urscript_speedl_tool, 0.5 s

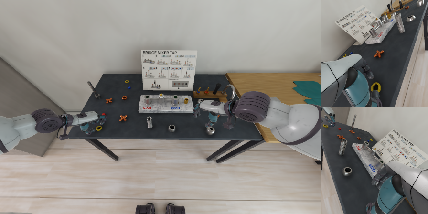R 233 509 317, 0 100 1, -54 -1 84, 56, tips 22 20 153, 34 96 154, 9 96 154. L -393 609 320, 2 100 2, -61 3 -80, 22, tips 24 -29 133, 25 -88 135, 8 -54 92. Base. Head 1 52. Camera 1407, 0 78 62, 100 0 0

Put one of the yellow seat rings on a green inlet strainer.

speedl(in_tool([0.000, 0.000, 0.000, 0.00, 0.00, 0.00]), a=5) # right
rq_move(136) # right
set_thumb([0.000, 0.000, 0.000]) # right
set_index([0.000, 0.000, 0.000]) # right
set_middle([0.000, 0.000, 0.000]) # right
speedl(in_tool([0.000, 0.001, 0.024, 0.00, 0.00, 0.00]), a=5) # left
rq_move(210) # left
set_thumb([0.000, -0.004, 0.000]) # left
set_index([0.000, 0.002, 0.000]) # left
set_middle([0.000, 0.000, 0.000]) # left
set_base([0.000, 0.000, 0.000])
set_head([0.00, 0.00])
